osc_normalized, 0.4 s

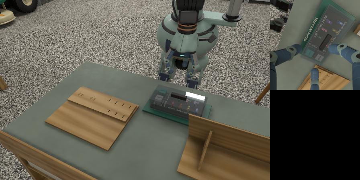R 385 96 928, -1 1 -100, 100 -3 -1, 60, tips 0 -38 147, 33 19 146, -33 19 147. Base. Camera 1005 218 1354, -68 -35 -65, -43 90 -4

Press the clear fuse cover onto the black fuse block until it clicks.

[-0.031, -0.009, 0.031, 0.000, 0.000, 0.000, 0.16, 0.000, 0.000, 0.000, 0.000, 0.000, 0.000, 0.000, 0.000, 0.000, 0.000, 0.000, 0.000]
